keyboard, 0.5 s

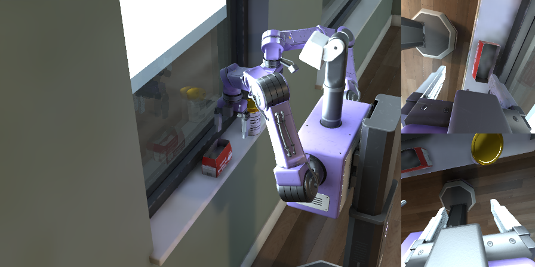R 212 1009 1770, 0 100 0, 46 0 89, 94. L 57 1070 1631, -4 100 -7, -89 0 46, 94. Camera 1240, -3 55 83, 100 5 0

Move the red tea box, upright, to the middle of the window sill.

esc
